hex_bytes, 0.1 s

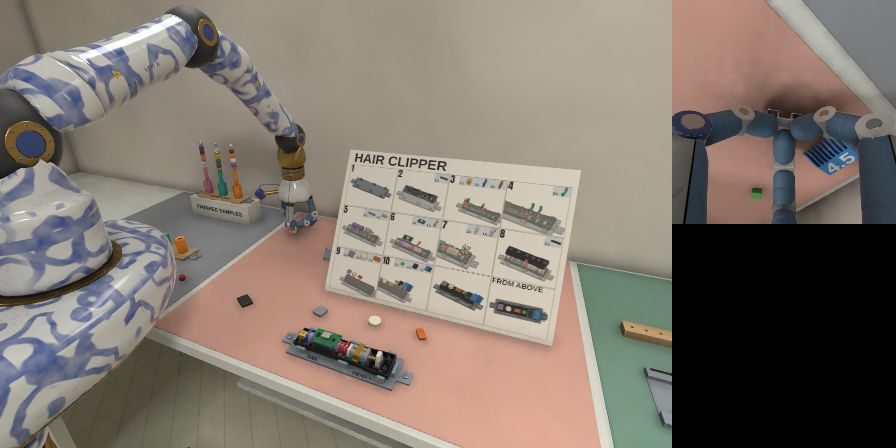R -116 456 912, 0 100 1, 23 -1 97, 6, tips 0 -14 133, 11 9 132, -4 2 130. Base. Camera 467, -1 44 90, 100 2 0

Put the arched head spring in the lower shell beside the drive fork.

7E078178A80D81781CFFF80080080080F7F480B800800800800800800
